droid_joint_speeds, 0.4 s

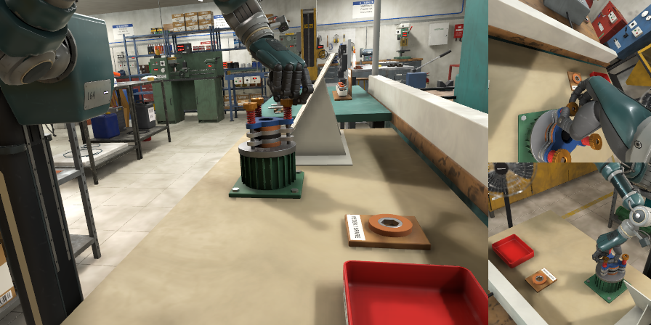R joints 126 21 -123 108 86 -84 125, 533 -61 167, 0 0 -100, 71 -71 0, 3, tips 26 35 105, 19 62 107, 6 45 63, -10 43 56, -22 41 51. Torso joints 609. Base. Camera 482 -773 264, -6 96 -28, 100 4 -7

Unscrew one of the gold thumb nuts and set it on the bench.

[0.01, 0.02, 0.00, 0.02, -0.01, 0.01, -0.03, 1.00, 0.010, -0.012, 0.014, -0.003, 0.012, 0.016, 0.000, 0.000, 0.000, 0.000, 0.000, 0.000, 0.000, 0.000, 0.000, 0.000, 0.000, 0.000, 0.000]
